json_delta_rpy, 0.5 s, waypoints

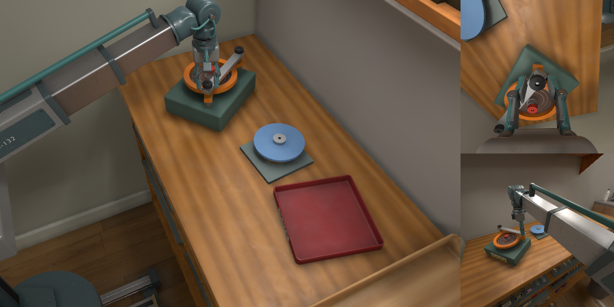R 763 106 170, 0 0 -100, -95 31 0, 39. Base. Camera 419 -774 916, 28 60 -75, 90 -44 -1

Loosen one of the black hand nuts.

{"arm": {"position": {"x": -0.4, "y": 0.5, "z": -0.6}, "rotation": {"roll": -0.1, "pitch": -0.1, "yaw": -50.2}, "grip": 0.00}, "base": {"forward": 0.1, "left": 0.0, "turn_left": 0.0}}
